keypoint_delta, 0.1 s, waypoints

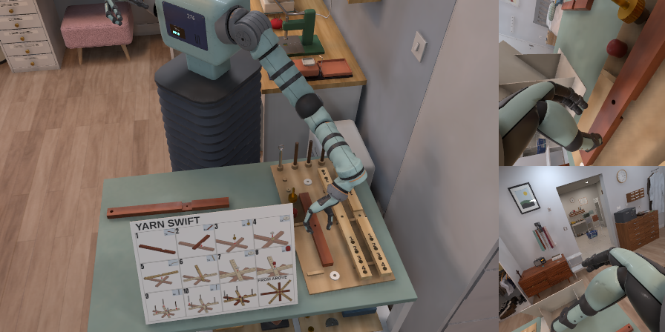R -320 590 1159, 75 42 -52, -56 -4 -83, 81, tips 13 -10 103, 18 89 104, 3 90 105. L 208 1127 833, 8 91 -41, 98 -1 17, 42, tips 13 -12 104, 20 -67 105, 5 -67 105. Base. Camera 1185, 0 72 70, 100 1 0

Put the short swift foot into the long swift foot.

R500500500500500499500500499 L501509500494500498503499499t500500500i500500500m500500501 B500500499
